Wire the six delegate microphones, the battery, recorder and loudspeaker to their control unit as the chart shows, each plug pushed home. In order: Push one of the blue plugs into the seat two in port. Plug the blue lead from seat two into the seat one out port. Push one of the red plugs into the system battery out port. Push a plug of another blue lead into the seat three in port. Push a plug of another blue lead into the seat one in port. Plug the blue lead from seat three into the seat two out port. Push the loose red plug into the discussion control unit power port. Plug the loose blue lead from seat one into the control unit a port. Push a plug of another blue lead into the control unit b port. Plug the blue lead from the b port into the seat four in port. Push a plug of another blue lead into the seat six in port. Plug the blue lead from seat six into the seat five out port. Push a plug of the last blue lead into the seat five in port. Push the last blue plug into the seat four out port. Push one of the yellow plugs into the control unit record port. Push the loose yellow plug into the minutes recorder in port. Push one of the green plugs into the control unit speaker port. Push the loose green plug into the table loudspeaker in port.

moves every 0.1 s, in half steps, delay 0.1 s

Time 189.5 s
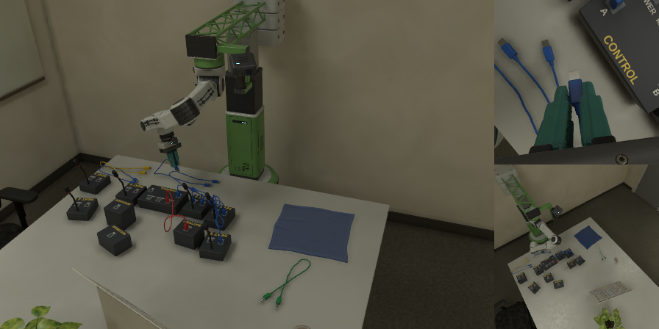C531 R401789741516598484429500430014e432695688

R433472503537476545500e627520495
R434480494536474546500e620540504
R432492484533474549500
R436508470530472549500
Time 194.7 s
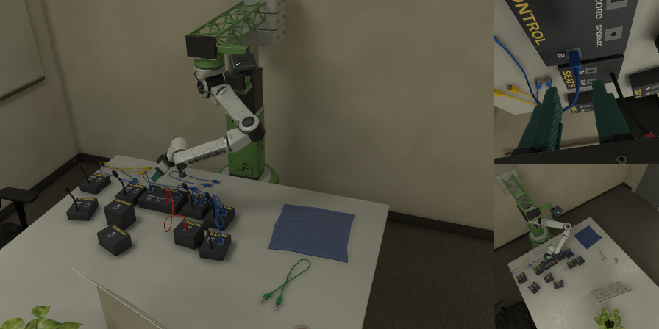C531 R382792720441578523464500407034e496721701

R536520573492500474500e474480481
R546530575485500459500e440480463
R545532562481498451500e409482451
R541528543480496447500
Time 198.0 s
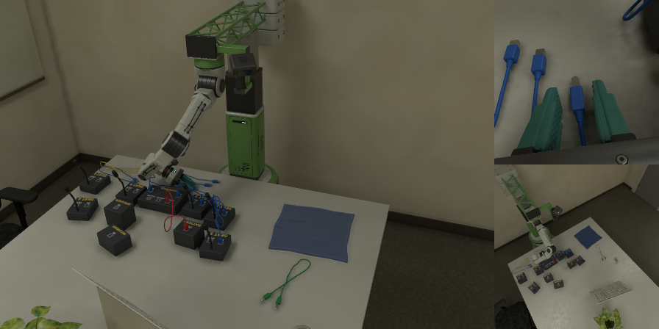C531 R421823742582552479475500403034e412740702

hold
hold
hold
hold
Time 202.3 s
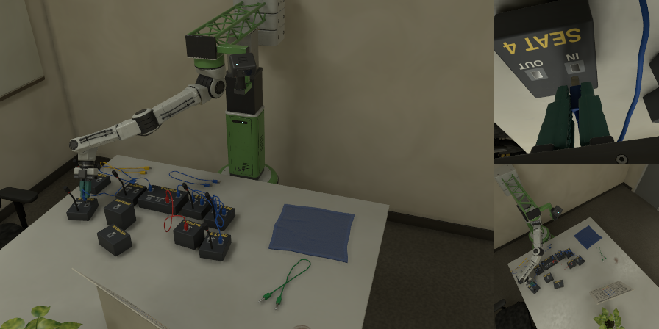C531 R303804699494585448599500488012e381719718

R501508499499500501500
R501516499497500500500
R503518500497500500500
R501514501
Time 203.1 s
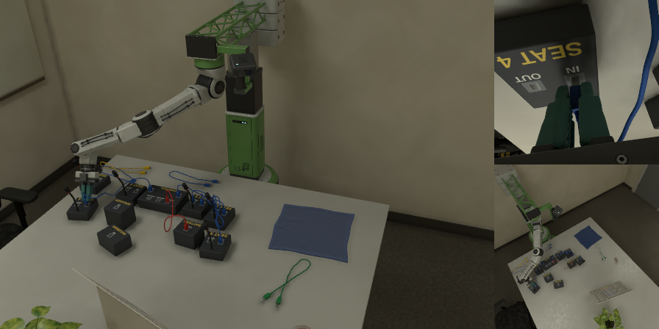C531 R303809699493584446599500488012e380722719

hold
R500508500
R500516500
R500520500
R501520499
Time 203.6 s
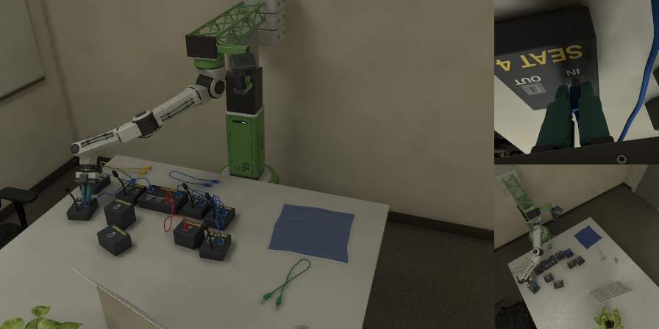C531 R303810699494584446599500488012e380723720

R501518499
R501516499
hold
hold
R500506500
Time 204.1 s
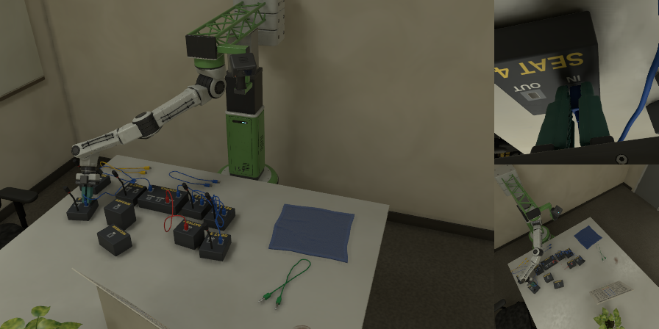C531 R303811699494584446599500488012e380724720

R500502500501500499522
hold
hold
hold
hold
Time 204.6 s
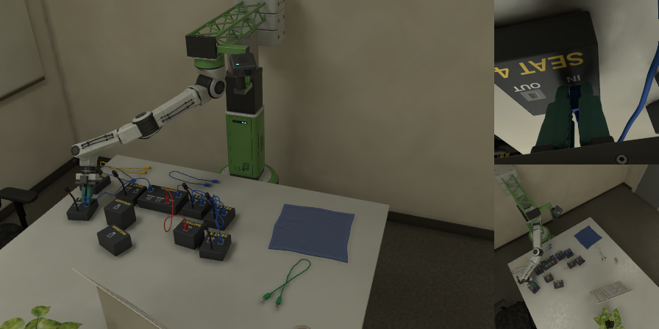C531 R303811699494584446599500488012e380724721

hold
hold
R501498501
R501494501
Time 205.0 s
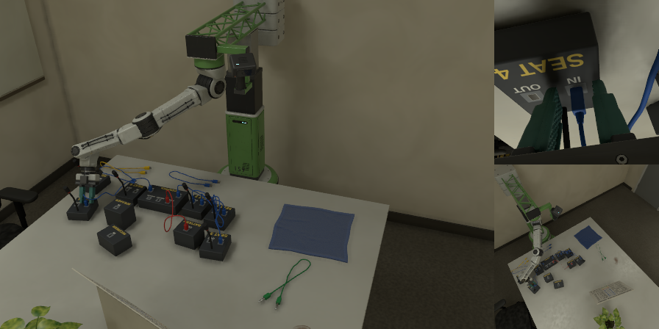C531 R303812699494584446599500488034e380724721

R501482507
R502468517e500472492
R502452526
R504438530
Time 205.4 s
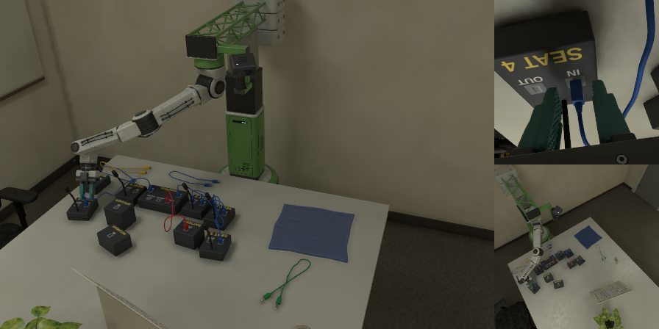C531 R304808701494584446599500488034e380722719

R504420530
R504410524e505444485
R501438516e503458492
hold
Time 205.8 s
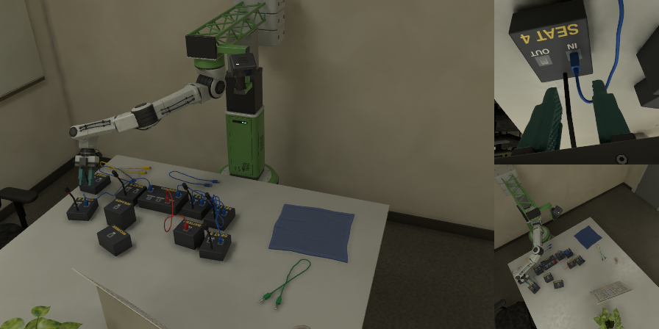C531 R304790707494584446599500488034e381711716

R500498500
hold
R500498500
R500492500e500494500
R500478500e500480500
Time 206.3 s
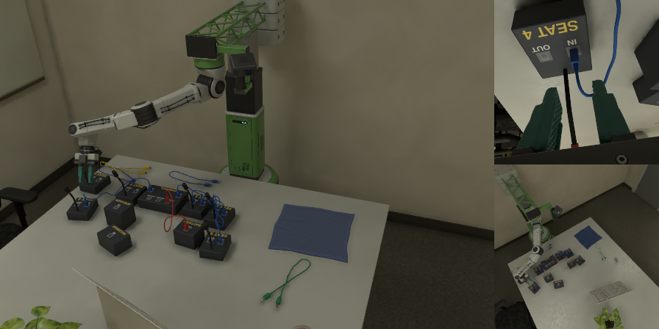C531 R304789707494584446599500488034e381709716

R500464500e500466500
R500452500e503454497
R501454501e503458497
R501456501e501458499
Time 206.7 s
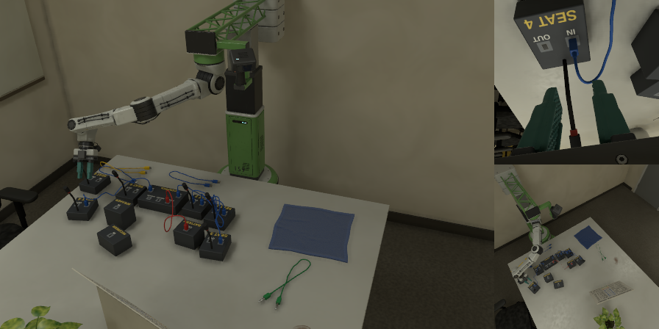C531 R304784707494584446599500488034e381703716

R500460500e500460500
R500462500e501464499
R500468500e501468501
R500464500e501462501
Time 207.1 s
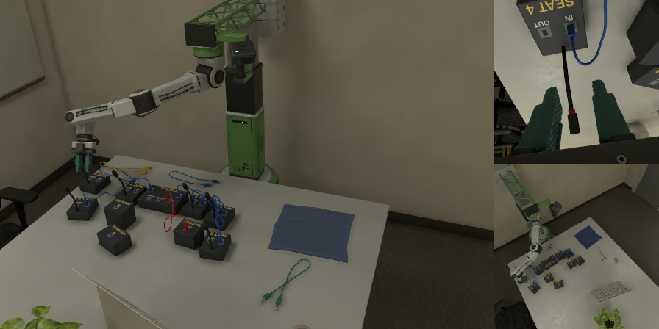C531 R304773708494584446599500488034e381694715

R500456500e500456500
R500460500e500460500
R500466500e501464501
R500466500e501462501
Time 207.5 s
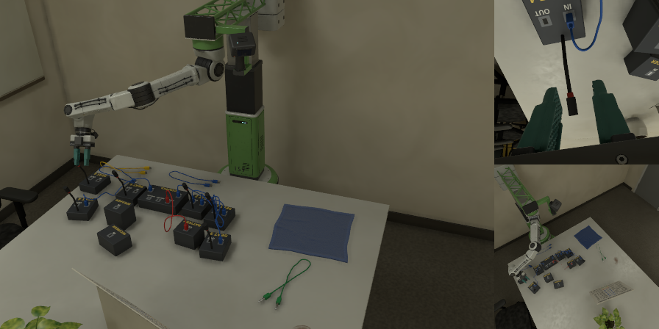C531 R304765707494584446599500488034e381686715

R500470500e500464503
R501484501
hold
hold
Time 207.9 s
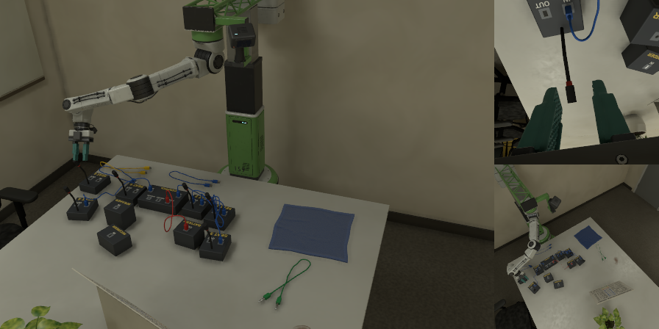C531 R304760707494584446599500488034e381679716

hold
hold
hold
B500496499
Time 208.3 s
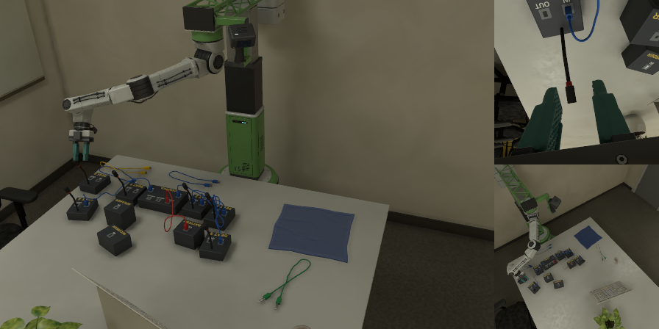C531 R304760708494584446599500488034e381680716

B500484498
B500471497
B500464496
B500462495
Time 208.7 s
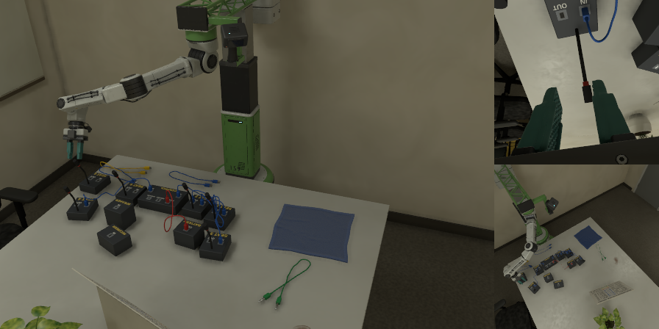C531 R294760712493584447599500487034e374680719

B500465496
B500474497
B500486498
hold
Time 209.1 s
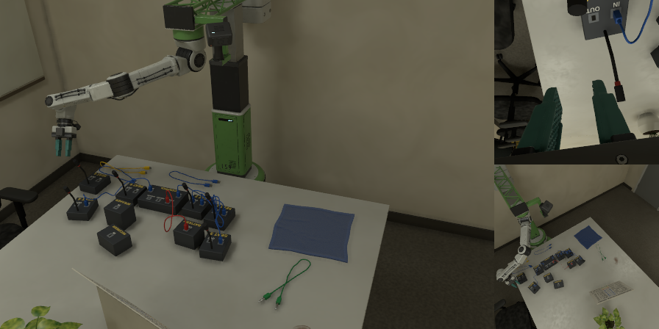C531 R281760719493584447599499486034e359680725

hold
hold
R510492510499508490500
R524486519496520479500
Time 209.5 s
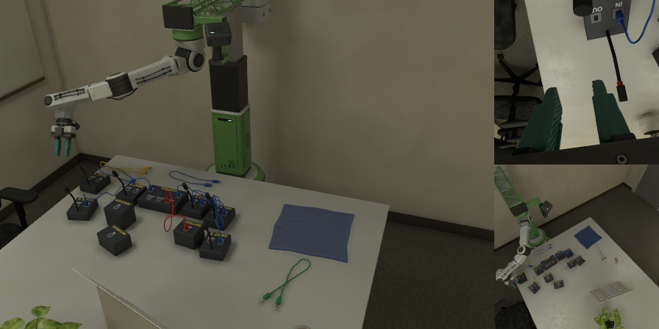C531 R280760719493584447599499486034e357680726

R535496531495530469500
R542512538495536460500
R544522541495538455500
R544526541495538455500e484502521
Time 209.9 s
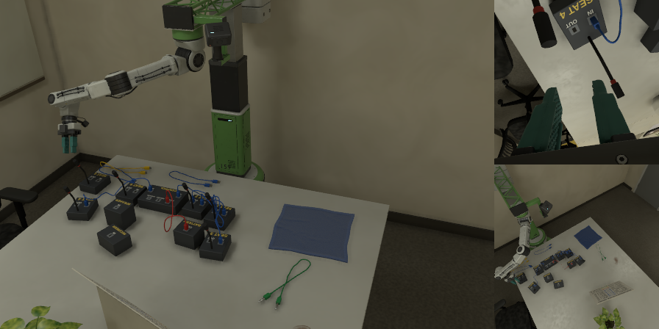C531 R288760726502583444590474464034e356678727

R544532541498538455500e482506522
R544534541500538456500e482514522
R547536541501536455500e485520522
R546534542503536453500e484520526
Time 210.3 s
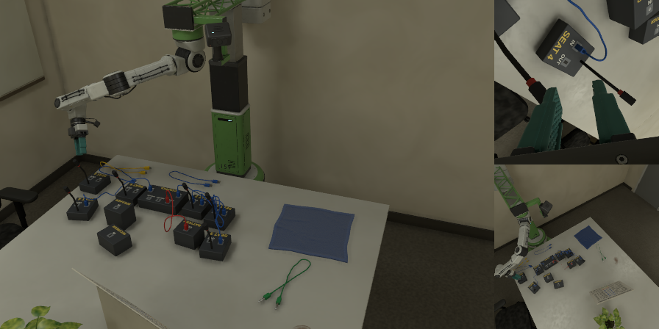C531 R298767734512580441563448443034e353680731

R544538541504536452500e482528528
R544540541505536453500e484530526
R546540539505534453500e484530532
R546538542507534452500
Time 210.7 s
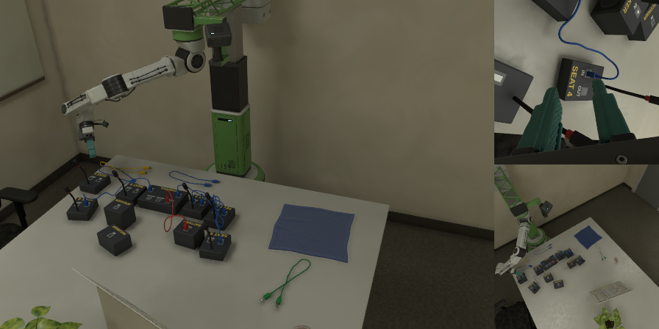C531 R307775743523576439525434429034e349685736

R546544542510534452500
R544544541511532454500
R546544539511532454500
R546544542512532452500
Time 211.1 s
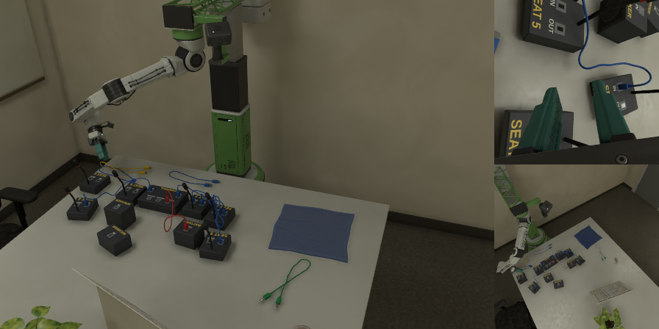C531 R316783750532571437488437423034e347693744

R544546541514530451500
R544548541514530451500e492544549
R544550541515530452500
R544552541518528452500
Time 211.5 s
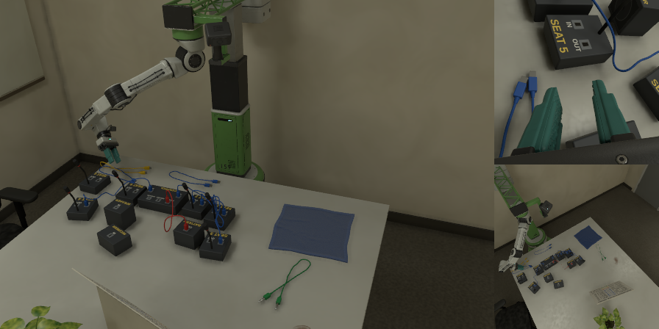C531 R325793759542563435451455425034e345703753

R544558541520526451500
R543560539518524452500
R535556533515520464500
R524548522512514475500
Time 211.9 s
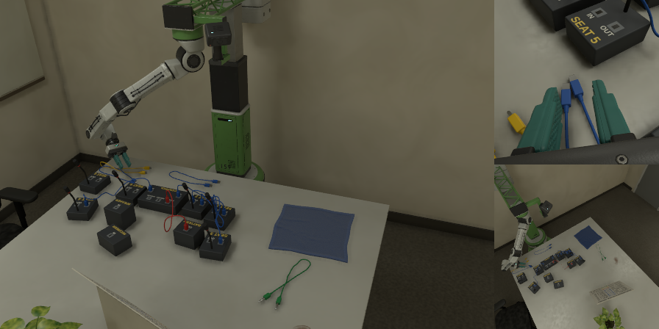C531 R335807769551555434425491435034e346715765

R512528510
R504510504502502496500
hold
hold
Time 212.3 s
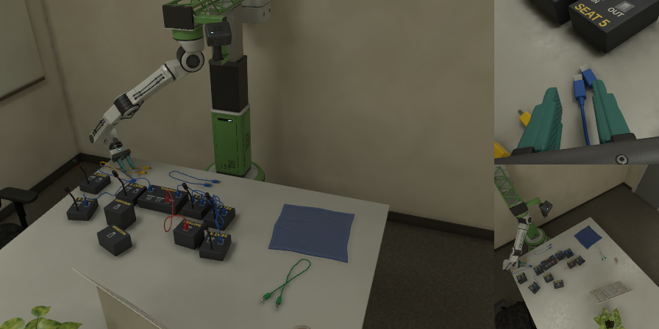C531 R338812771553553433421500438034e348721771

hold
hold
R499498499
hold
hold
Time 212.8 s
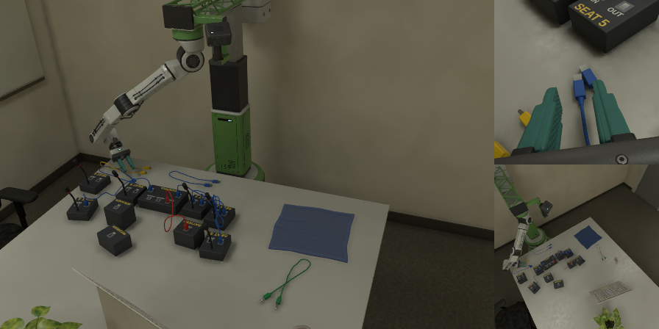C531 R338812771552553433421500438034e348721771

hold
R510528513500508500510
R518552524501514501500
R516550520e512528541
R506532506e506518530
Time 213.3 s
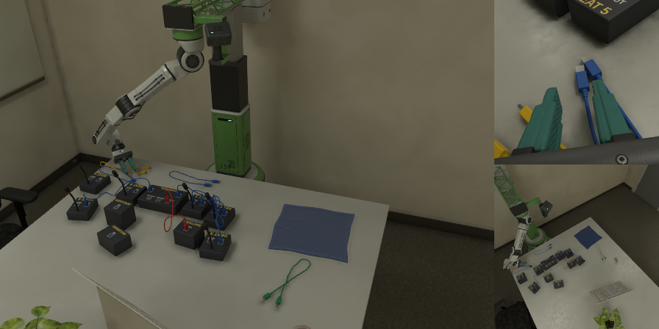C531 R339817773549553431418500442037e350725775

R500518497500502500500
R499510496
R497504489
R499500479
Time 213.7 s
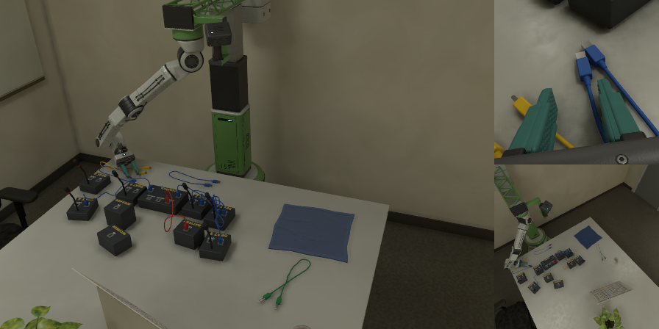C531 R340822773548553430417500444044e351727779

R501500469
R505500465
R512500466
R518500469
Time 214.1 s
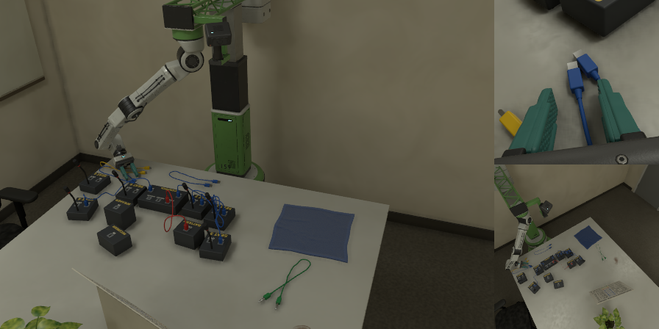C531 R340822768548553430417500444044e351727775

R500500500
hold
hold
hold
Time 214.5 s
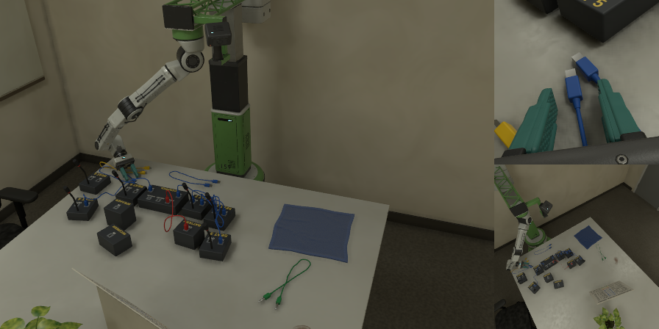C531 R341823766547553430417500444044e352727773

hold
R491478514
R481458529
R475450535
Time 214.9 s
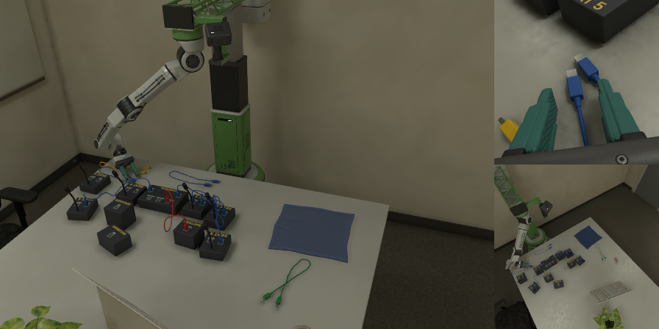C531 R339820768547553430417500444044e351726773

R479456533
R487470521
hold
hold
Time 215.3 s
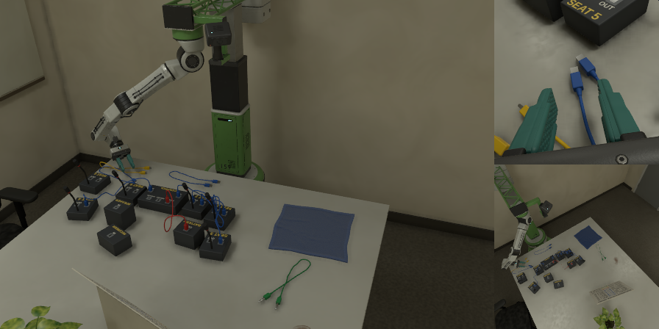C531 R336812773547553430417500444044e348721774

hold
R512512483500496500490
R525524468500492500500
R529530461500490500500
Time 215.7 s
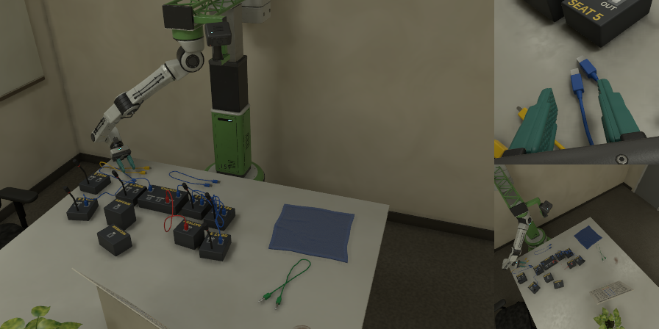C531 R337814771549553431418500442044e348721773

R529530464500490500500
R522528471
R515526481
R509522492e504510513
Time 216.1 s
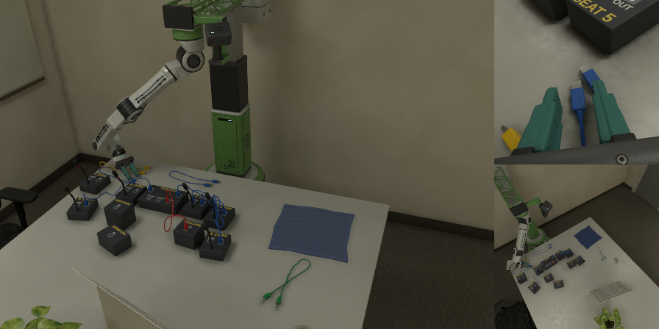C531 R343820764553553434422500438034e352725768

R503516497e501506516
Re500504508
R500502500500500500500
hold
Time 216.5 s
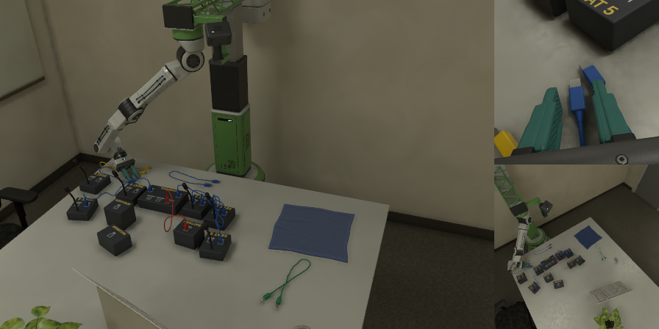C531 R343823763553553433422500438034e353727770

R501502499500500500466
hold
hold
hold
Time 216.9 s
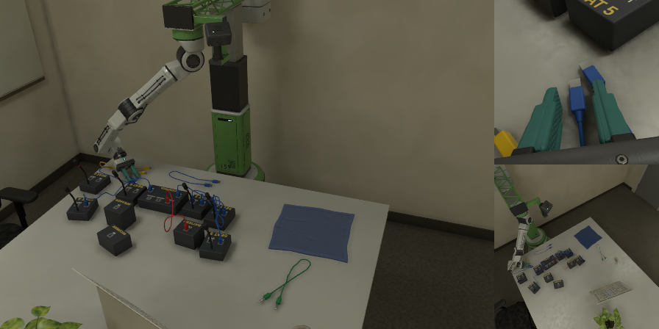C531 R343822763553553433422500438034e353727770

hold
hold
hold
hold
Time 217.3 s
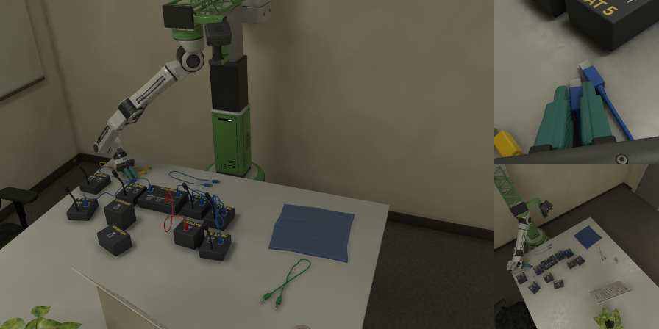C531 R343822763553553433422500438014e353727770

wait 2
R500494500503500503500
R500486500506500503500
R497470500508500506500
R497454503512500510500
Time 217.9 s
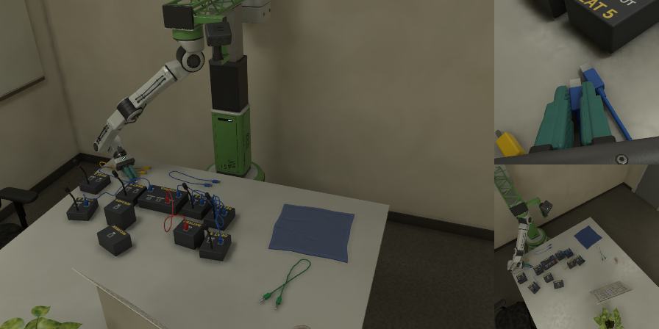C531 R343821763552555435421500438014e352725767

R494438503518500513500
R494428503521500516500e498426411
R493426504528502520500e510416400
R490426507538502528500e525418393
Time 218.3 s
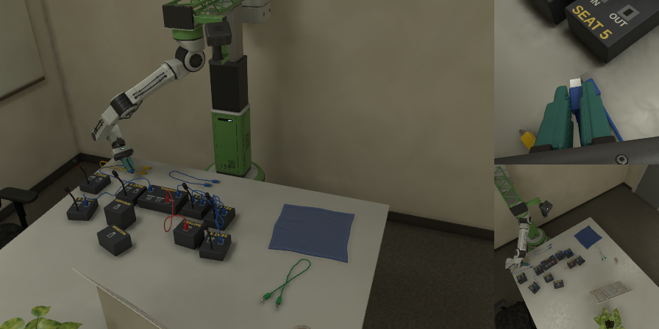C531 R342807764544569443421499439014e351713750

R486420508544502532500e548418382
R483412508549504534500e567416381
R479400509553504538500e586420385
R476384509553506538500e606422388
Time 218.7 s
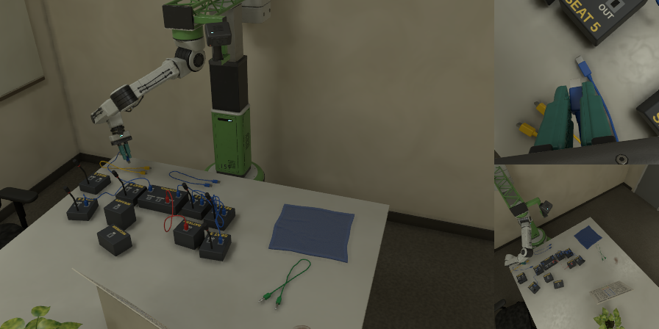C531 R339792765526590465419500441014e360695727

R474366508547508532500e604424409
R472350505542510526500e598430432
R470342506533510521500e582432450
R469338505532512519500
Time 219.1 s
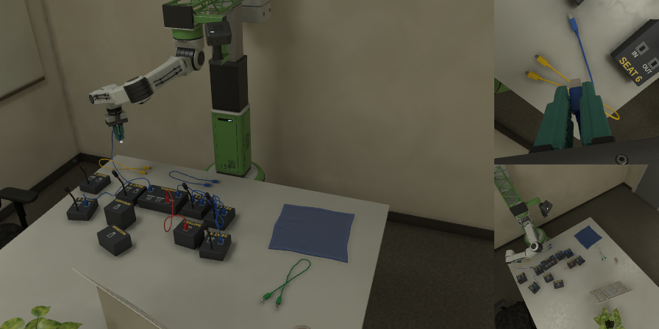C531 R333760767500600500416500446014e381678707

R469340511540512522500
R470344515550512527500e591504465
R471362522561512533500e593544473
R474376525568510534500
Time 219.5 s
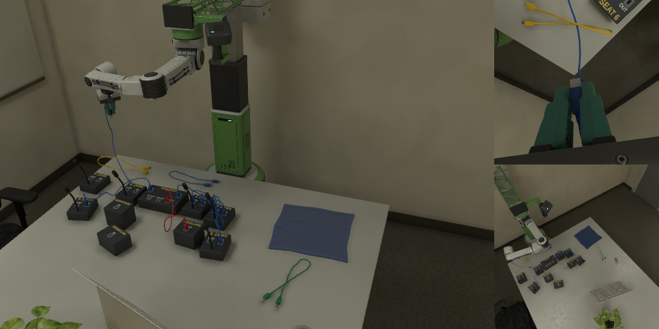C531 R328727770484594531411500454014e398671699

R475388523571508534500
R480396522571508534500
R482402522570506533500e528628526
R485406522567506530500e512620536
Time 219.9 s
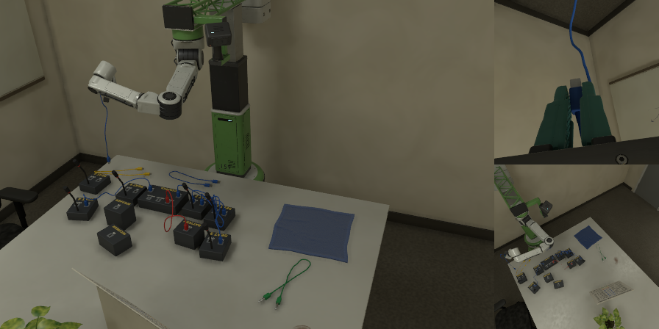C531 R324704775468561572409500459014e412692698

R485406522564508527500e493610542
R488406525562508524500e476598548
R489404532552510520500e461572543
R492406541542512515500e448544536
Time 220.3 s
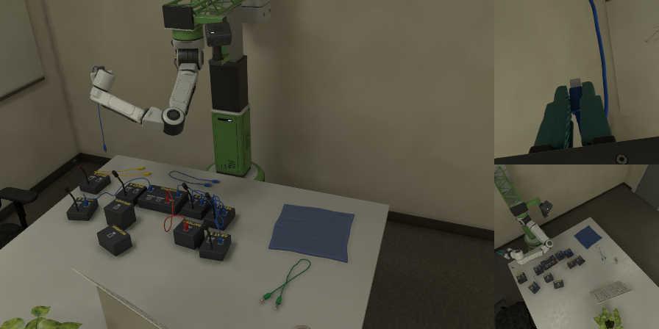C531 R322687779465523591407500464014e412714706

R493428554528516509500e443516524
R496454565514518503500
R497478566506518500500
R500492558503516500500
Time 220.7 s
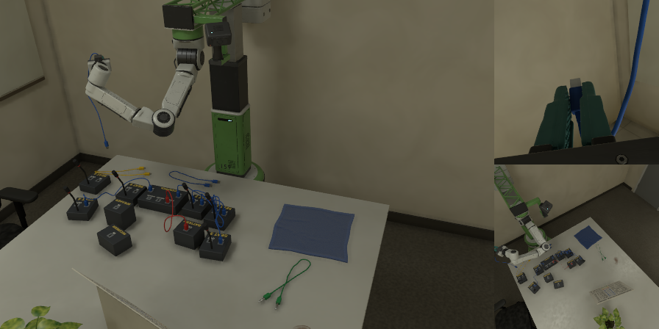C531 R321671790474501597403500474014e401718711

R502500540503510500500
R502500526500506500500
hold
R498500504500502500500
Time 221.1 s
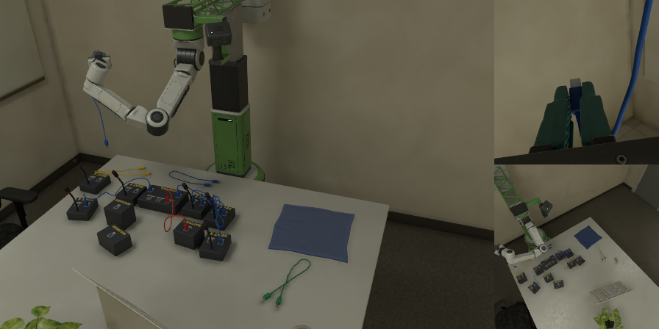C531 R321671799482500598402500482014e394718714

R500500500
hold
hold
hold
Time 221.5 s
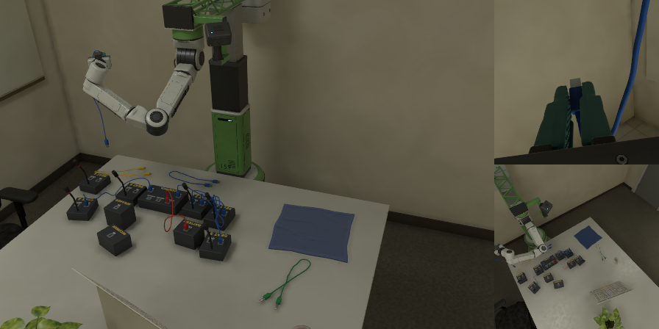C531 R321671799483500599401500483014e393718714

hold
hold
hold
hold
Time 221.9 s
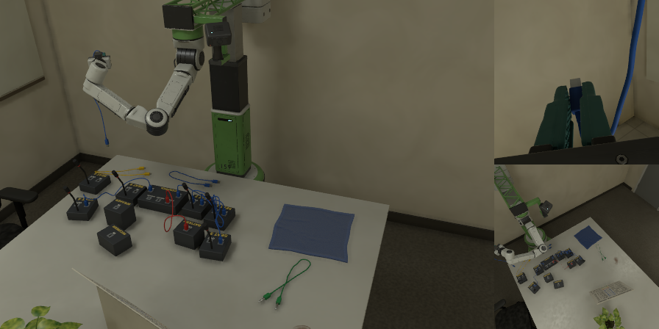C531 R321671799483500599401500483014e393718714

hold
hold
hold
hold
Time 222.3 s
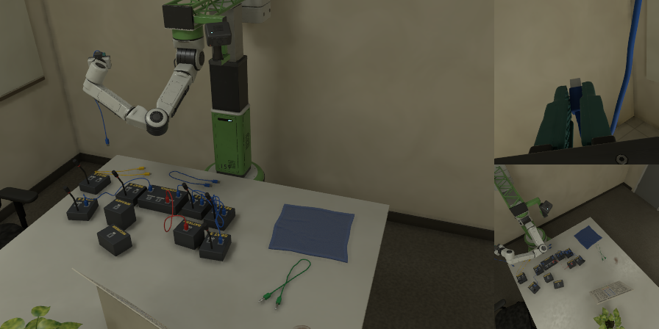C531 R321671799483500599401500483014e393718714

hold
hold
hold
hold
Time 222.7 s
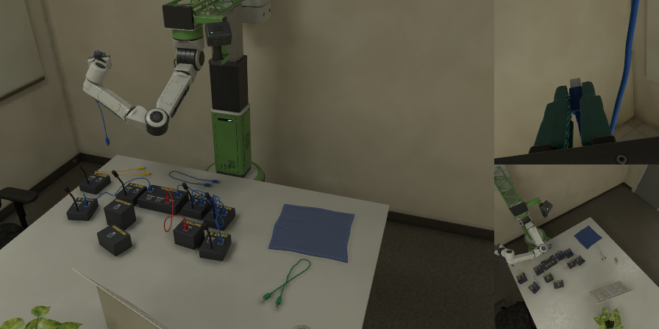C531 R321671799483500599401500483014e393718714

hold
hold
hold
hold
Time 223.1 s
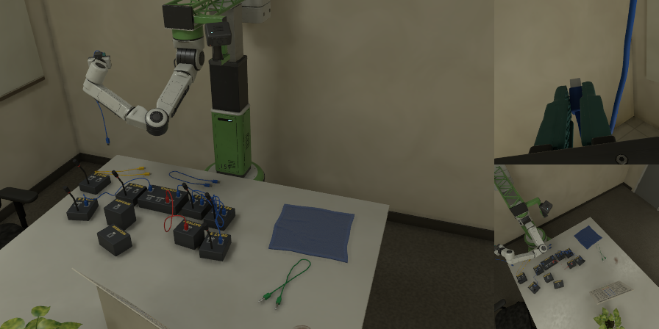C531 R321671799483500599401500483014e393718714

hold
hold
hold
hold
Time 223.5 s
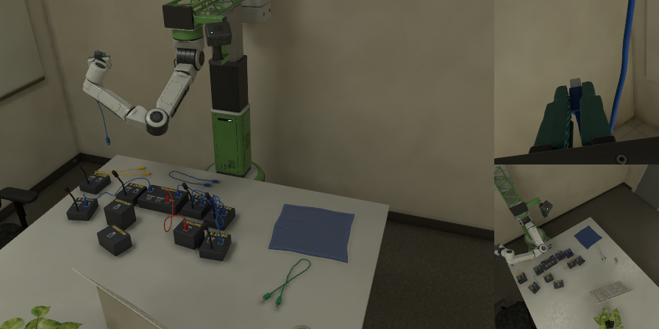C531 R321671799483500599401500483014e393718714

hold
hold
hold
hold
